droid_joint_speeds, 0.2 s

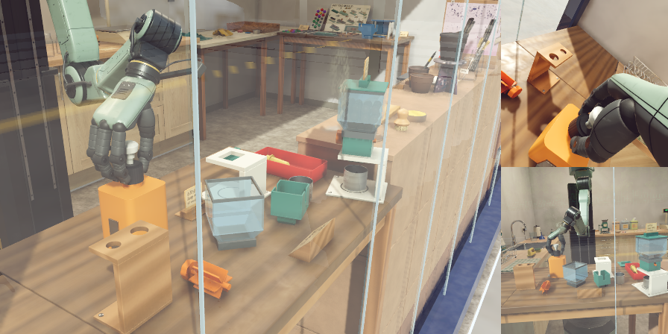R joints 23 13 109 -37 -106 58, 487 -298 153, 0 0 -100, -12 -99 0, 35, tips 20 29 148, 28 84 150, 5 83 150, -16 78 145. Torso joints 821. Camera 1003 -984 490, -35 86 -37, 92 38 1

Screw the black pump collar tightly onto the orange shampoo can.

[-0.06, 0.18, -0.24, -0.20, -0.33, 0.60, 0.83, 0.000, 0.000, 0.000, 0.000, 0.000, 0.000, 0.000, 0.000, 0.000, 0.000, 0.000, 0.000, 0.000]
